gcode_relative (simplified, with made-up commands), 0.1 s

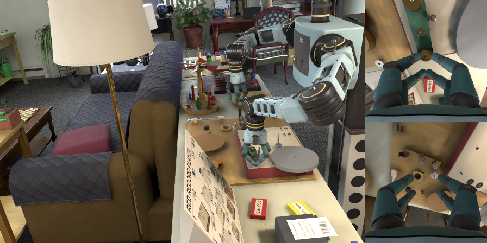R 341 -199 182, 0 0 -100, -35 94 0, 45, tips 18 -30 131, 19 31 131, -19 30 131, -19 -31 131. L 327 212 95, 0 0 -100, -97 23 0, 17, tips 19 16 130, 19 -17 130, -19 -6 127, -19 6 127. Base. Camera 513 1294 772, 5 -91 -42, -100 -2 -10

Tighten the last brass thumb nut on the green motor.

T1 G91 G1 X0.0 Y0.0 Z0.0 A0.0 B0.0 C0.0 S44.7
T2 G91 G1 X-0.3 Y0.4 Z1.0 A0.0 B0.0 C1.0 S3.1
T2 M100 (thumb) -0.5 5.5 2.0
T2 M100 (index) 0.0 -9.1 4.5
T2 M100 (middle) 0.0 -3.0 2.0
T2 M100 (ring) 0.0 2.5 1.5
